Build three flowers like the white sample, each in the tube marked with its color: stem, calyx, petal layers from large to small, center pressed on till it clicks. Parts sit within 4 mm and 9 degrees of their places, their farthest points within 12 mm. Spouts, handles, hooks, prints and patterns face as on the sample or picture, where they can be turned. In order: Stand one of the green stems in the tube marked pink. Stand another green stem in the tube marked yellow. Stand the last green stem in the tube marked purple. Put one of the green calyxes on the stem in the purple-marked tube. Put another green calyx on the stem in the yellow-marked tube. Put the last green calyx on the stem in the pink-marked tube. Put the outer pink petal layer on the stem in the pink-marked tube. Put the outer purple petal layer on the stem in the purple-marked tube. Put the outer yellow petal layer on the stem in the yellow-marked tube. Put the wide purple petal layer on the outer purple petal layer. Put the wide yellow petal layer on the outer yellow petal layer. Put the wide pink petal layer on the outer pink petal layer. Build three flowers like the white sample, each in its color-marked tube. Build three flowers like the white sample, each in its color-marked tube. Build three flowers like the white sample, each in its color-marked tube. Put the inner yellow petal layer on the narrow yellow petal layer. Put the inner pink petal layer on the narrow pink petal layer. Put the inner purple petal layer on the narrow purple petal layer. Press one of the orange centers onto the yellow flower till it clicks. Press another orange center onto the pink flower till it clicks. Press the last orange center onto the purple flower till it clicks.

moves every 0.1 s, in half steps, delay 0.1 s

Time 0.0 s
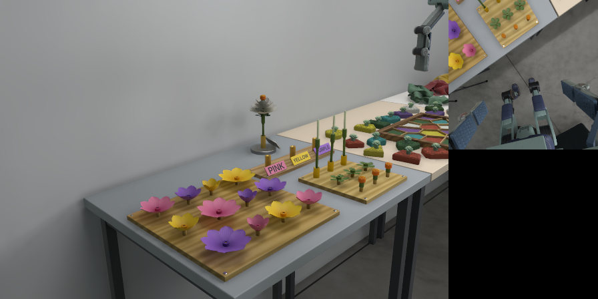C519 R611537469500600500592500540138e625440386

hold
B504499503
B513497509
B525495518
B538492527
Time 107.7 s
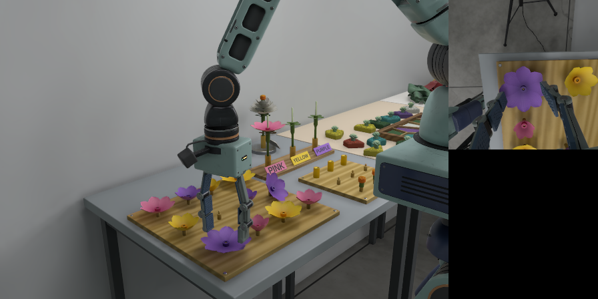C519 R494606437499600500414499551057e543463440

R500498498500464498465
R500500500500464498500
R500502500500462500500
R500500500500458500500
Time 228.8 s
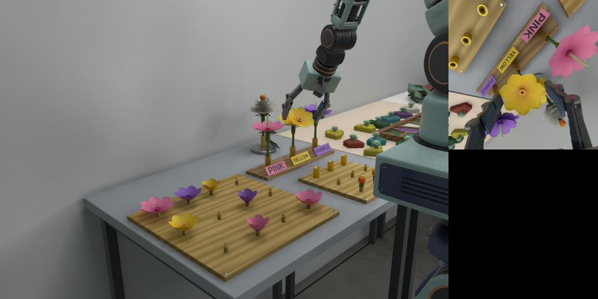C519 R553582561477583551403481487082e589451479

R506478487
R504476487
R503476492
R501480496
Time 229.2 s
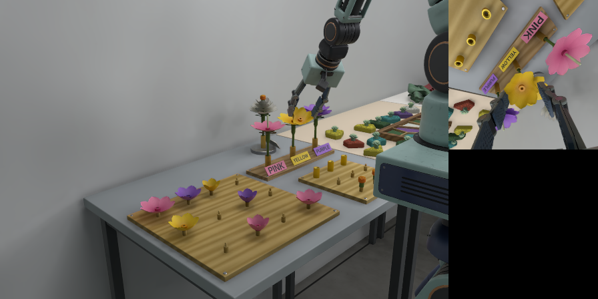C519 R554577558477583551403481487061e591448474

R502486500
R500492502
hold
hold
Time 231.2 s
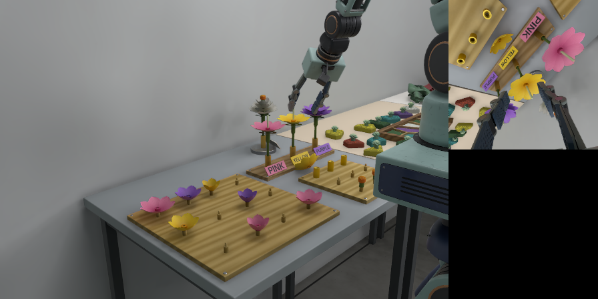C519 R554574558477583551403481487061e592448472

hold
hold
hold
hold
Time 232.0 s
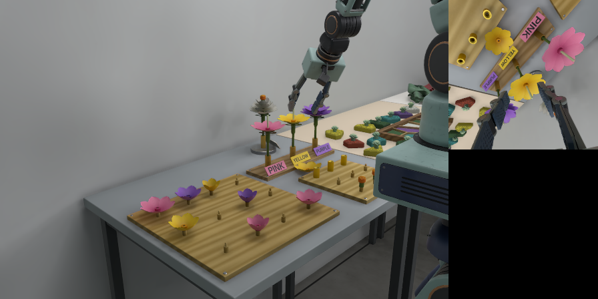C519 R554574558477583551403481487061e592448472

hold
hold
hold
R510504486500500500484
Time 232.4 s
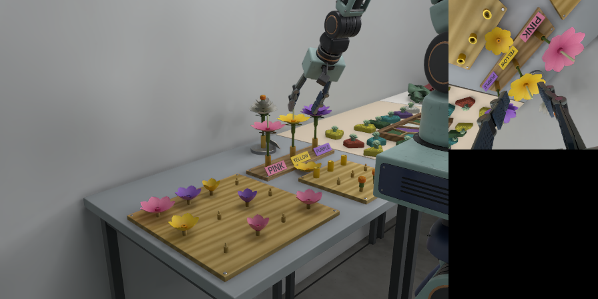C519 R554574558477583551403481487061e592448472

R519508473498502500500
R526512466495510507500
R527514464491520511500
R527520464488524516500
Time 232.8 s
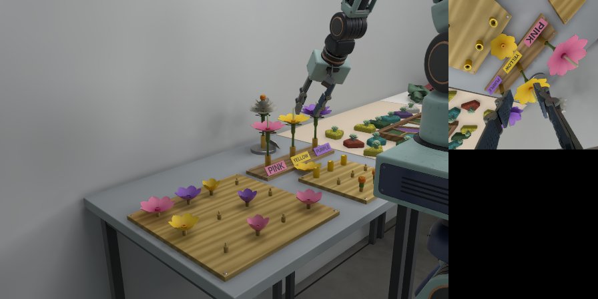C519 R557576553477583550403479490045e595447471

R522524467486526516500
R518528471486528516500
R512530472486526516500e510506515
R513532474486526516500e511508521
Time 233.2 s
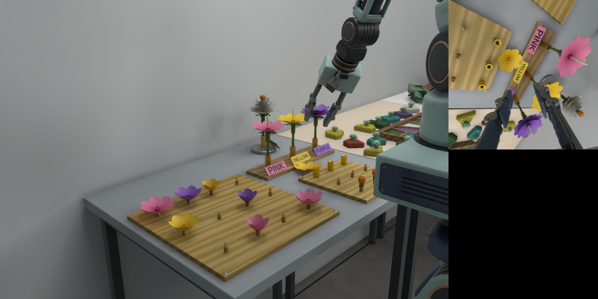C519 R563582545476585547407466514045e600447472

R511536476486528516500e516512526
R509538477486528516500e518516532
R507536479488526516500
R505538481488526516500
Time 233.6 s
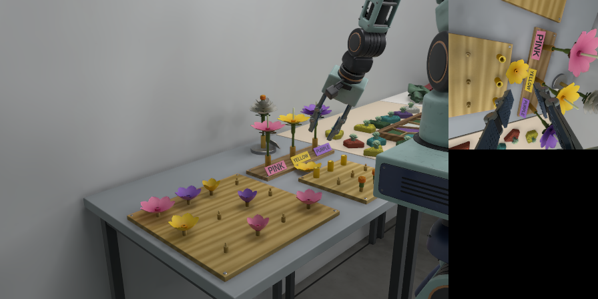C519 R565589541475587543416459534045e602449477

R502544486488526516500
R499548496488522514500
R494550503489518512500
R491544509495512507500
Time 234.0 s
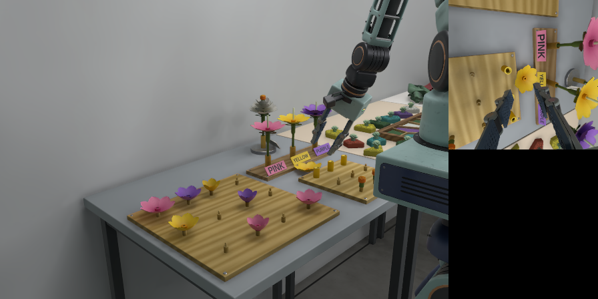C519 R566598538473588540429454553045e606455487

R489534512
R495518509
R500506502
hold
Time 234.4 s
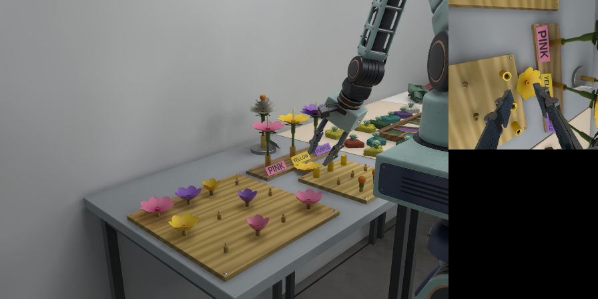C519 R564606540472588539434453558045e605461495

hold
R499506506498498502500
R500512512495498507500
R498518514
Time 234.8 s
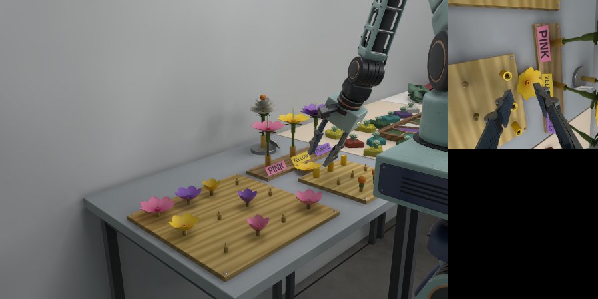C519 R564607541471588538434453558045e609463497

R495520509
R491520507
R493518507
R497510505
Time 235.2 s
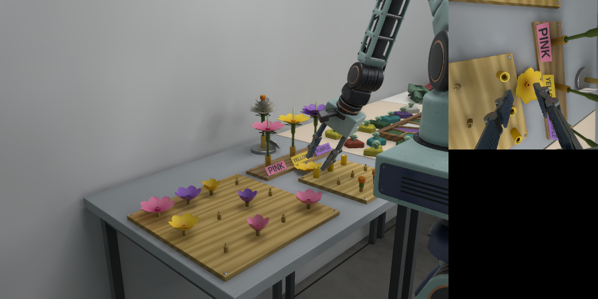C519 R563611543469588537434452559045e609466500

hold
hold
R500500500500500500477
hold
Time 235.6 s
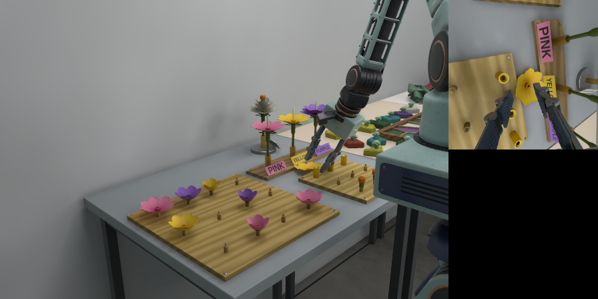C519 R562612543469588537434452559045e608468502

hold
hold
hold
hold
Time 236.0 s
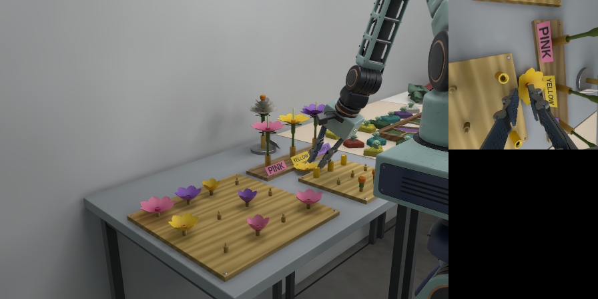C519 R562612543469588537434452559022e608468502

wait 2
R501504504
R499508508
hold
R500502500
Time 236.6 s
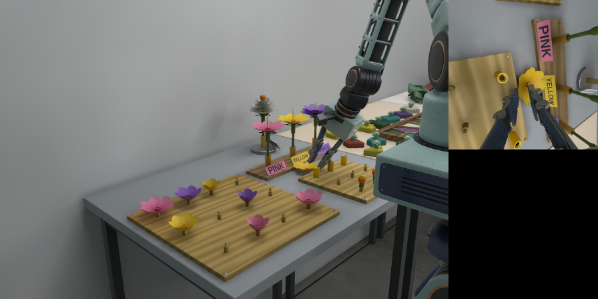C519 R562613544469588537434452559022e608469503

hold
hold
R500502500500500500478
hold
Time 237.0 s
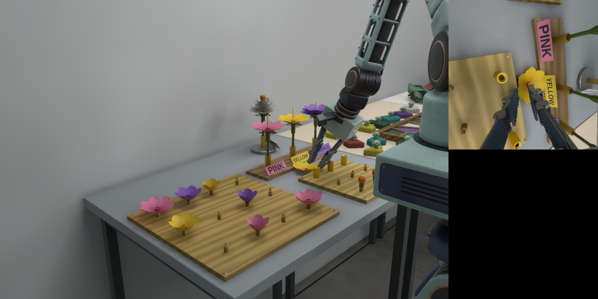C519 R562613544469588537434452559022e608469503

hold
hold
hold
hold
